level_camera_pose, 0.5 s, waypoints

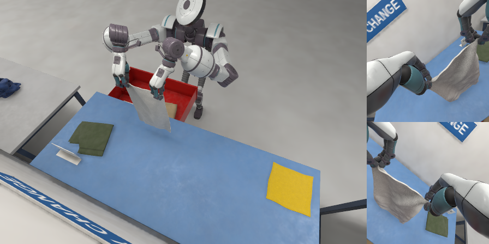R -335 718 729, 0 100 0, -22 0 -97, 0, tips 22 51 152, 31 69 154, 7 69 153. L -136 720 646, 0 100 0, 55 0 84, 0, tips 22 -51 151, 29 -70 154, 6 -68 152. Base. Camera 2011, -1 84 54, 100 2 0
R416679432500600500478500403000t500500500i500500500m500500500 L466680411500600500555500584000t500500500i500500500m500500500 B500500500

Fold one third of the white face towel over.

R416677432500600500478500403000t502522491i498483493m500494497 L467677412500600500555500584000t502482492i500514494m500504498 B499500500
